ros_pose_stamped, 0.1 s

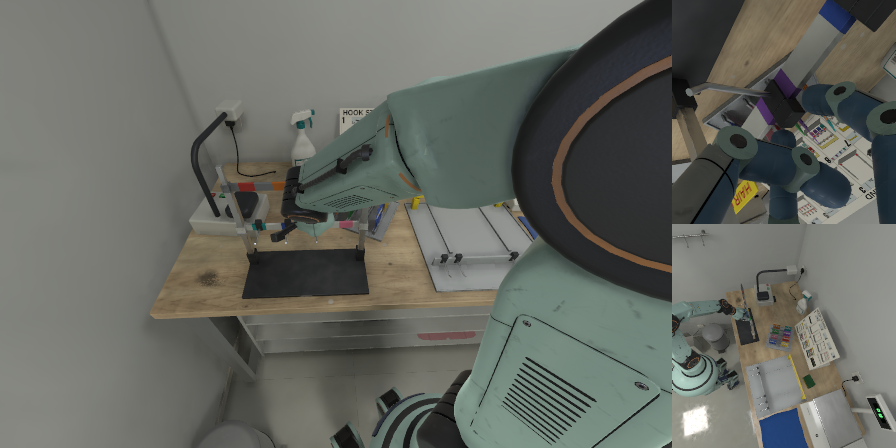R 454 -26 183, 51 -29 -81, 73 -35 59, 33, tips 0 29 102, 19 11 147, -19 11 147. Base. Camera 43 168 626, 60 -37 -71, -52 -85 0
pose: {position: {x: 0.4540, y: -0.0261, z: 0.1834}, orientation: {x: 0.808, y: 0.500, z: 0.149, w: 0.274}}
gripper: {position: 0.0330}
thumb: {thumb_x: 0.0000, thumb_y: 0.0288, thumb_z: 0.1020}
index: {index_x: 0.0194, index_y: 0.0110, index_z: 0.1470}
middle: {middle_x: -0.0194, middle_y: 0.0110, middle_z: 0.1466}
base: {forward: 0.0000, left: 0.0000, turn_left: 0.000}

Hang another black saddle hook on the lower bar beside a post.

pose: {position: {x: 0.4531, y: -0.0256, z: 0.1864}, orientation: {x: 0.808, y: 0.500, z: 0.149, w: 0.275}}
gripper: {position: 0.0333}
thumb: {thumb_x: 0.0000, thumb_y: 0.0287, thumb_z: 0.1020}
index: {index_x: 0.0195, index_y: 0.0113, index_z: 0.1469}
middle: {middle_x: -0.0196, middle_y: 0.0114, middle_z: 0.1467}
base: {forward: 0.0001, left: -0.0002, turn_left: 0.000}
